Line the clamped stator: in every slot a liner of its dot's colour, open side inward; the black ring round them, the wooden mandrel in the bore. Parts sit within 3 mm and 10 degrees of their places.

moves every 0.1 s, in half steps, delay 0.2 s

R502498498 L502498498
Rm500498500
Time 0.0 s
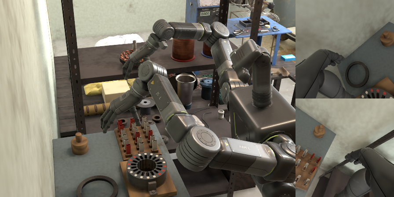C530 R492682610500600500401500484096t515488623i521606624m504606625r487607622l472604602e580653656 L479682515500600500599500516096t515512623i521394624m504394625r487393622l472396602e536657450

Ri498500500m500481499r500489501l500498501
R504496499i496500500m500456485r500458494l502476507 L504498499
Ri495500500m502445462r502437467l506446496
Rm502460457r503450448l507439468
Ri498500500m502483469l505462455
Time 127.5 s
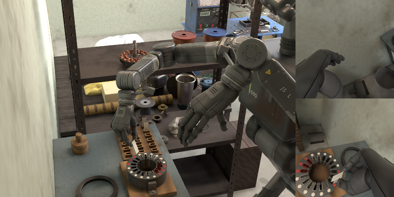C530 R488705520528596501453514413005t515533624i516560625m507545563r490542556l478542551e519659612 L536634438500600500594500534096t515512623i521394624m504394625r487393622l472396602e608626399

R514514445500476492500
R511520459501480494500
R508520473501488496500t501509498r499501499
R505516485500494500500
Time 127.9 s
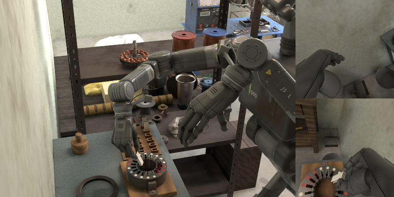C530 R491707506535593508474518405005t515533624i516560625m507545563r490542556l478542551e515662594 L536634437500600500594500534096t515512623i521394624m504394625r487393622l472396602e608626399

R505510493500498500500
hold
hold
hold
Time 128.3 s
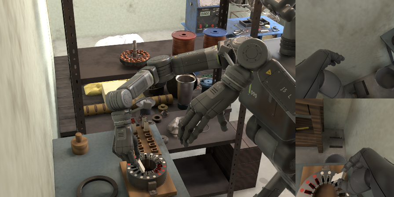C530 R492710501536593511480519404005t515532624i516560625m507545563r490543556l478542551e514663588 L536634437500600500594500534096t515512623i521394624m504394625r487393622l472396602e608626399

hold
hold
R501498504
R501498506
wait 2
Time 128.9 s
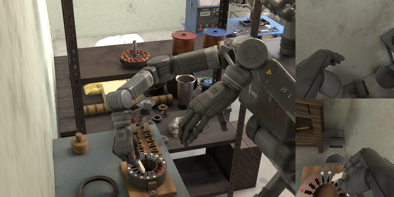C530 R492710501536593511480519404005t515532624i516560625m507545563r490543556l478542551e514664588 L536634437500600500594500534096t515512623i521394624m504394625r487393622l472396602e608626399

hold
R500504502500502500500t502509498i500492498
R500510502502504502500
R500512502
R500508502
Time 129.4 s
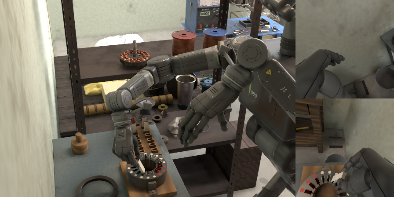C530 R492711502536593511479519404005t516533624i516560625m507545563r490543556l478542551e515664589 L536634437500600500594500534096t515512623i521394624m504394625r487393622l472396602e608626399

R498504500t501505498i501494498
R496502499t501503499i501495499m500500501r500500501l501500501
R496500499500500502500t500502499i500496499m500500502r500499502l501499502
R500500498499502506500t500505499i501495499m500499503r500499503l501499503
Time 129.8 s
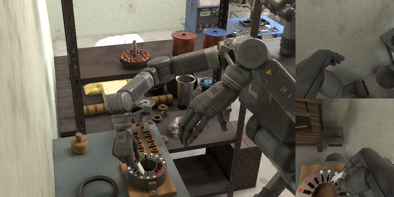C530 R492713502536593511478520405005t516533624i515561625m507545563r490543556l478542551e515664589 L536634437500600500594500534096t515512623i521394624m504394625r487393622l472396602e608626399

R511500504495504524500t500506499i501493498m500500502l500499501
R525500511489506540500t500507499r500501500e507494566
R537498516482504549500t500506498m500500499l500500499
R538498514482502547500t500504499i500495499m499500500l501500500
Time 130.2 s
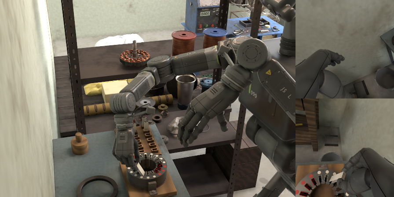C530 R492714501526596509474516405005t516532624i516561625m507544566r490542559l478541553e515664590 L536634437500600500594500534096t515512623i521394624m504394625r487393622l472396602e608626399

R527500510489500531500t500503499i500496499m500500501r500499501l501500501
R511500504495500513500i500497499m500500502r500499502l501500502
Rt500502499m500500503r500499503
Ri500498499m500500503l500499502
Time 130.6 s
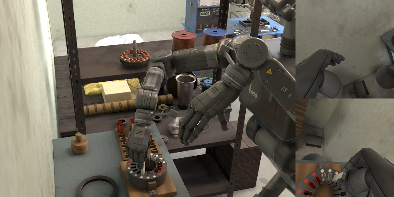C530 R497714503500600499471499404006t516532624i515561626m507544566r490542559l479540553e517665603 L536634438500600500594500534096t515512623i521394624m504394625r487393622l472396602e608626399

Rm500500503r500499502l500499502
R502504502t501507498i501493498m500500501
R502516502t501510498i502490497m500500498r500500498l500501498
R502530502m500500497l501501498
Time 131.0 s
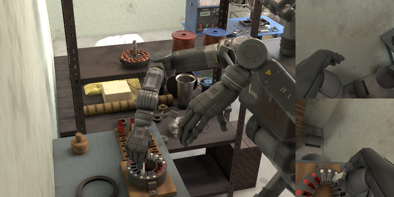C530 R497714503500600499471499404006t516532624i515561625m507544570r490541562l478539556e518665604 L536634437500600500594500534096t515512623i521394624m504394625r487393622l472396602e608626399

R502536502m500500497r500500497l501501498
R500532502t500505499i500495499m500500499r500500499
R500520502t500500499i499500500m500500502r500500502l500499501
R502508502t500499500i500501500r500500502l500499502
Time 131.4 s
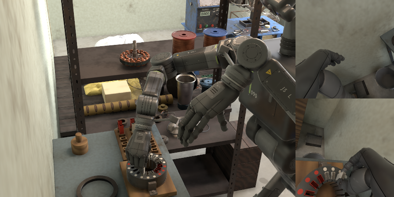C530 R497720503500600499471499404005t516533624i516560625m507544567r490541559l479540554e518667603 L536634437500600500594500534096t515512623i521394624m504394625r487393622l472396602e608626399

Rt500498500i500502500
R500498502t500498500i500502500
R500498502t500497500i500503500
Ri500503500m500500502r500500502l500500501
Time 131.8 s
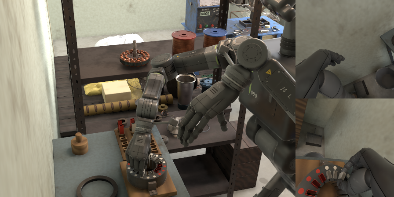C530 R497722503500600499471499404008t515531624i516562625m507544569r490541561l479539556e519669603 L536634438500600500594500534096t515512623i521394624m504394625r487393622l472396602e608626399

Rt500498500m500499503l500500502
R500484502500502500500i500502500m500499503r500499503
R501468506500504500500m499500502r500500502l500500502
R497458533500516500500t500499500m499500502r500500502
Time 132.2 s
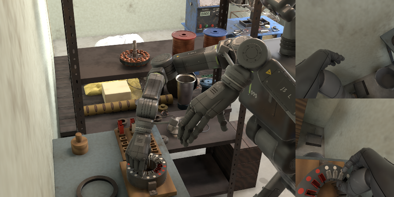C530 R497722503500600499471499404012t515528624i516565625m507543571r490541563l478539557e519669603 L536634437500600500594500534096t515512623i521394624m504394625r487393622l472396602e608626399

R494458571500530500500i499501500m500500502r500500502
R487470612500542500500l501500501e530472596
R484486637500548500500
R481496650500550500500
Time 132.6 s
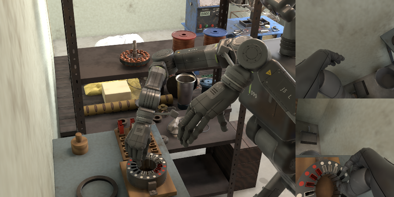C530 R496715512499600499458499409013t515527624i515567625m506543574r490540566l478539559e520666609 L536634437500600500594500534096t515512623i521394624m504394625r487393622l472396602e608626399

R481500652500552500500
R480498654502552500500
R481498650502552498500
R481498642500550500500
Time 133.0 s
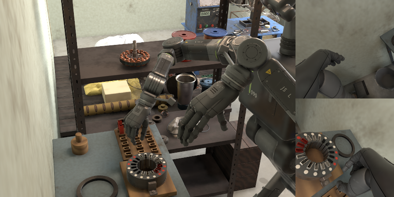C530 R492714541499600499429499430013t515527624i515567625m507543574r490540566l479539559e531661632 L536634438500600500594500534096t515512623i521394624m504394625r487393622l472396602e608626399

R483500633500546500500
R486504618502540500500
R488512601502534500500
R491522576502528500500
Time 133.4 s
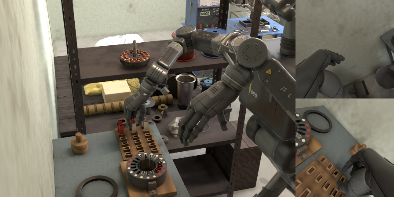C530 R488714569499600499410499457013t515527624i515567625m507543574r490540566l479539559e546653648 L536634438500600500594500534096t515512623i521394624m504394625r487393622l472396602e608626399

R493530557500522500500
R496528536500512500500
R497522521
R500512508
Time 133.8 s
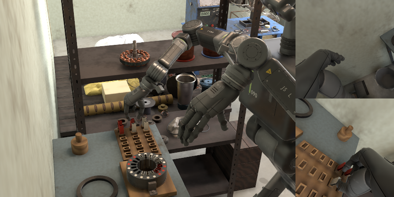C530 R486719584500600499403500474013t515527624i515567625m507543574r490540566l479539559e554649653 L536634438500600500594500534096t515512623i521394624m504394625r487393622l472396602e608626399

hold
R500498500
hold
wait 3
R501498496
